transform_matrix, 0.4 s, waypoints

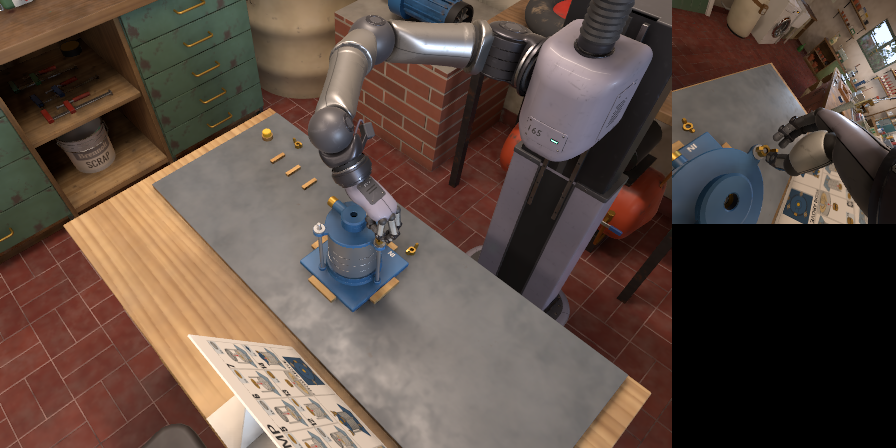R 526 -66 1058, 0 0 -100, -6 100 0, 16, tips 13 25 104, 20 54 105, 5 53 106, -8 33 55. Base. Camera 937 292 1755, -41 -47 -78, -73 68 -3
matrix: -0.998 -0.062 0.000 0.526 -0.062 0.998 -0.001 -0.066 0.000 -0.001 -1.000 1.058; gripper: 0.016; thumb: 0.013 0.025 0.104; index: 0.020 0.054 0.105; middle: 0.005 0.053 0.106; ring: -0.008 0.033 0.055
base: 0.000 0.000 0.000

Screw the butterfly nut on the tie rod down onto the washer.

matrix: -0.996 -0.091 0.002 0.525 -0.091 0.996 0.001 -0.067 -0.002 0.001 -1.000 1.059; gripper: 0.015; index: 0.020 0.053 0.105
